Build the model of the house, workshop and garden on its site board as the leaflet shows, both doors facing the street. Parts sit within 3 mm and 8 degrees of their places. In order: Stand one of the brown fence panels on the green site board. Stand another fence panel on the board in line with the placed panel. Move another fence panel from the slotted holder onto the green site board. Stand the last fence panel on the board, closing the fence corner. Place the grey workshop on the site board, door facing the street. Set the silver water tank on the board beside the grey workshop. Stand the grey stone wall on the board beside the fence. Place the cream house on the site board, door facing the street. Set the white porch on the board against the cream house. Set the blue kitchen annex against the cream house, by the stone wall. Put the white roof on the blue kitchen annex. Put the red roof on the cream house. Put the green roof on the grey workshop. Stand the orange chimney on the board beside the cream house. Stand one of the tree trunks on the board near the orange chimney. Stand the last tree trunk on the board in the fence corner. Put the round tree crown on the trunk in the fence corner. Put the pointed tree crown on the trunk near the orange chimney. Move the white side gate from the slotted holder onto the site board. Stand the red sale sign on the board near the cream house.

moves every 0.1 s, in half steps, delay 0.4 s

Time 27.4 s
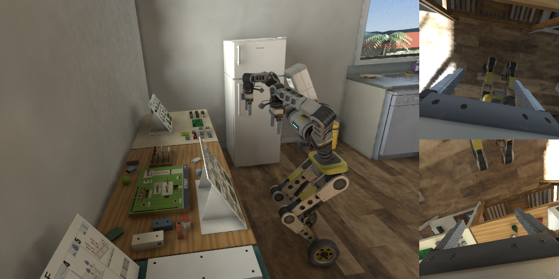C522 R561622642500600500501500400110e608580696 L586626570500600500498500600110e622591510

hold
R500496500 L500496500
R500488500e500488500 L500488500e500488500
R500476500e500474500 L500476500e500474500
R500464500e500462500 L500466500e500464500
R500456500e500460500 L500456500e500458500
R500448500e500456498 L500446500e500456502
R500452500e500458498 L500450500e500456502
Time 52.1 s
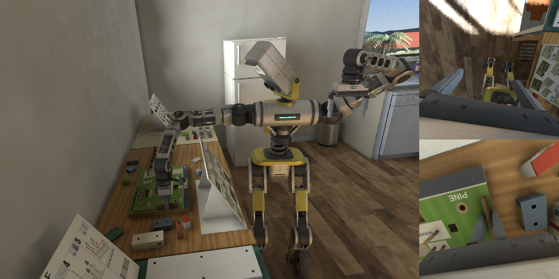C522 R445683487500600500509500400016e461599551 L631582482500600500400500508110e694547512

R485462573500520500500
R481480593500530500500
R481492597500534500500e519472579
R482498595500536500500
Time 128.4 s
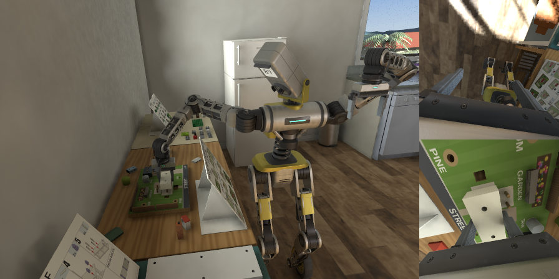C522 R438673529498599517400500490054e480584569 L647582478500600500401500490110e703547519

R500522500e494514494
R500516500
R500508500
R500502500
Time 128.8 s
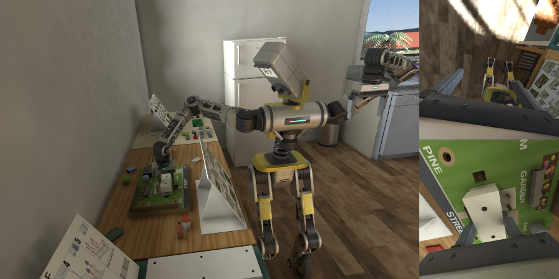C522 R438678529498599517400500490054e479586567 L647582478500600500401500490110e703547519

hold
hold
R500502500500500500510
hold
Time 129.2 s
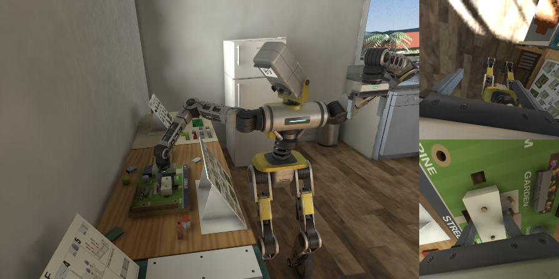C522 R438682529498599517400500490054e478588567 L647582478500600500401500490110e703547519

hold
R500500500
R500490500
R500476500
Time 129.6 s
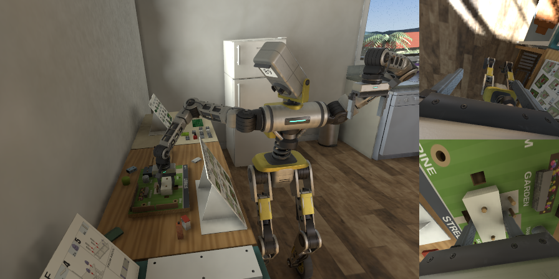C522 R438682529498598517400500490064e478588566 L647582478500600500401500490110e703547519

R503458495500498500500
R508444482498494499500
R512450470496484500500
R516472461496472500500e502496501
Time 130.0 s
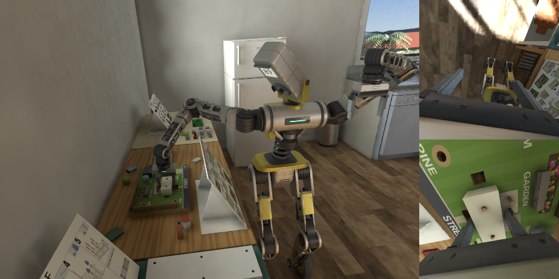C522 R438680529498599517400500490064e478588567 L647582478500600500401500490110e703547519

R517492454494466499500e496506495
R517500454495464497500e494508494
R518500457495462497500
R518500457495462497500
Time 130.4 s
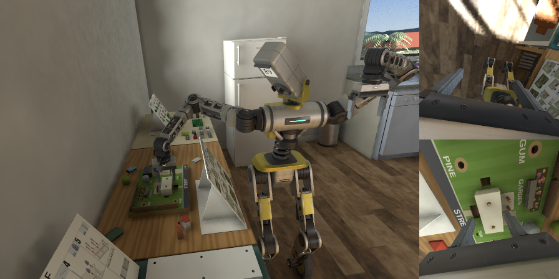C522 R440670525497599515402499482064e480583568 L647582478500600500401500490110e703547519

R517502459493464496500
R517502459493464496500
R517502459495462497500
R518502457495462497500
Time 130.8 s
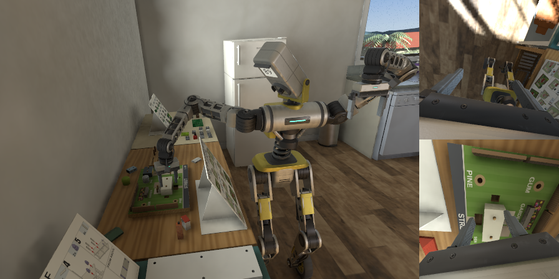C522 R444670515495599510411500455064e479585567 L647582478500600500401500490110e703547519

R518504457496464495503e488514481
R518504460496464495500e488516481
R518502460497462494500e487512479
R518502460497462494500e489508480
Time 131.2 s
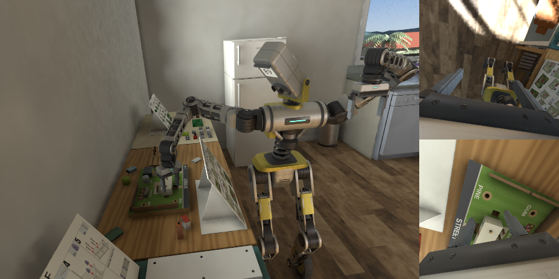C522 R448670506496600504427500432064e477585564 L647582478500600500401500490110e703547519

R518504460497464494500e488512477
R518504460497464494500
R518502460497464494500
R518502460499464495500
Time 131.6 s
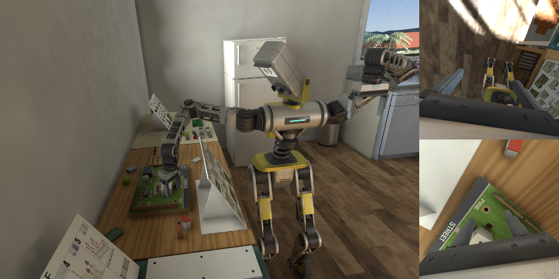C522 R452671497499600501449500414067e474588560 L647582478500600500401500490110e703546519

R518502460499462495500
R518504460499462495500
R517504462500464493500
R517504462500464493500
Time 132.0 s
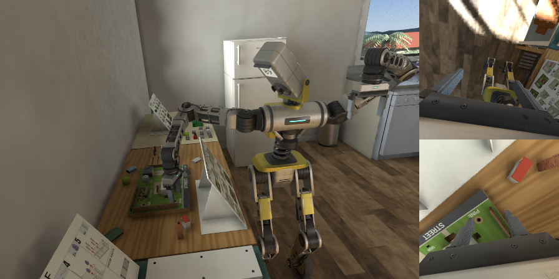C522 R456671488504600499474500403067e471590554 L647582478500600500401500490110e703547519

R520504461500464493500
R519504463501464494500
R519504463501462494500
R516504463501462494500
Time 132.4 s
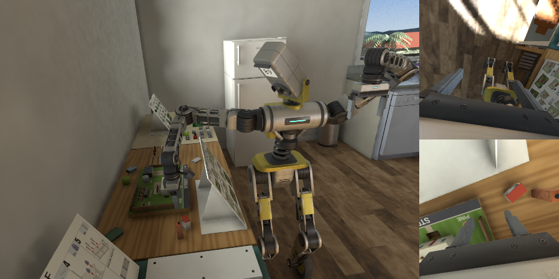C522 R460672479509600500502500400067e469591546 L647582478500600500401500490110e703547519

R516506463503466495500
R518506464502472497500
R516508468501480498500
R509512475501488498500
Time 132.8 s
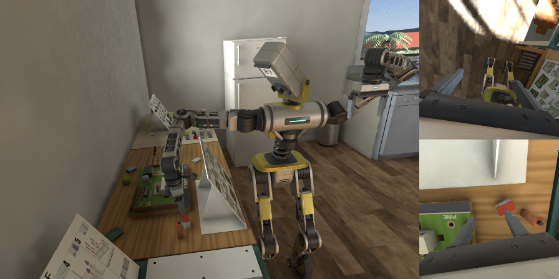C522 R464673471513599504530500405067e467593537 L647582478500600500401500490110e703547519

R506512485
hold
R501500498
hold
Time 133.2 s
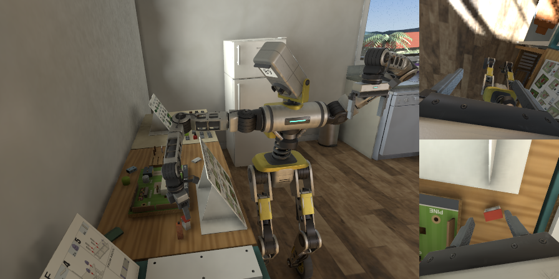C522 R467675464515599508548500412067e466595528 L647582478500600500401500490110e703547519

hold
R500512500
R500526500500498500500
R500530500
R498528499
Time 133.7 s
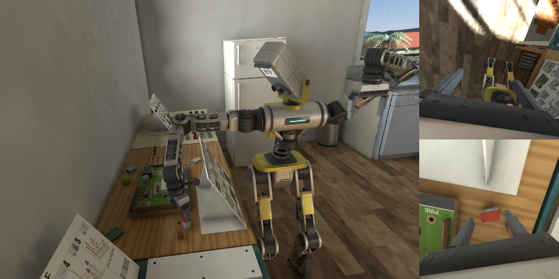C522 R468676463515598509549500413067e466596525 L647582478500600500401500490110e703547519

R500522500
R500516500
R500510500
R500506500
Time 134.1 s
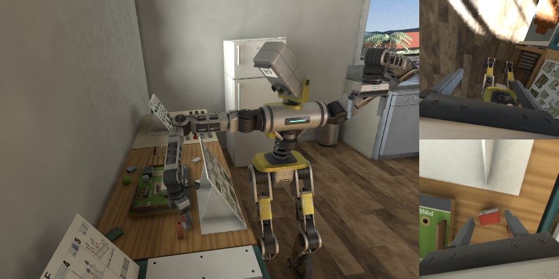C522 R468681462515598509549500413067e466596523 L647582478500600500401500490110e703547519

hold
hold
R500500500500500500460
R500500500500500500460
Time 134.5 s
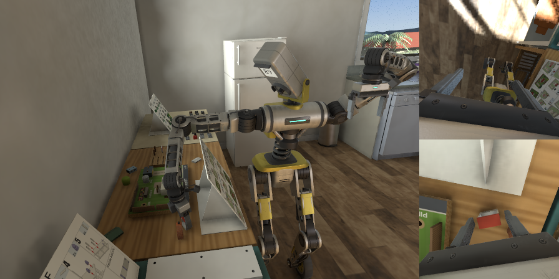C522 R468684462515598509549500413067e466597521 L647582478500600500401500490110e703547519

R500500500500500500460
R500500500500500500490
R500500500500500500490
R500500500500500500490
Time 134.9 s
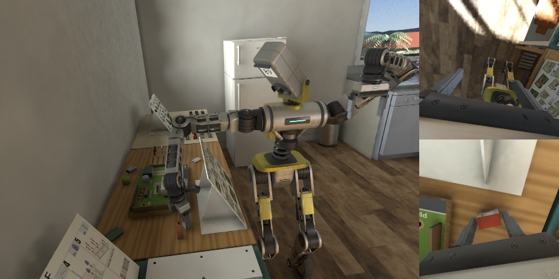C522 R468684462515598509549500413044e466597521 L647582478500600500401500490110e703547519

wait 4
R500482500
R500460500500502500500
R500432500500512500500
R498412499500520500500e498496536
R497398498500526500500e499500534
R493392496500530500500e500502528
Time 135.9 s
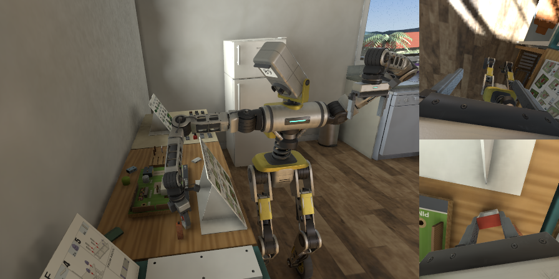C522 R468682462515598509549500413043e466597522 L647582478500600500401500490110e703547519

R487392495500532500500
R480398495501532498500
R468414491501528498500
R462436490500520500500
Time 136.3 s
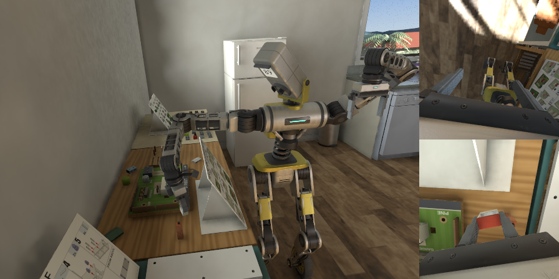C522 R467662462516599506535500406043e466596529 L647582478500600500401500490110e703547519

R464466491500512500500
R472490493500506500500
R484500496
hold
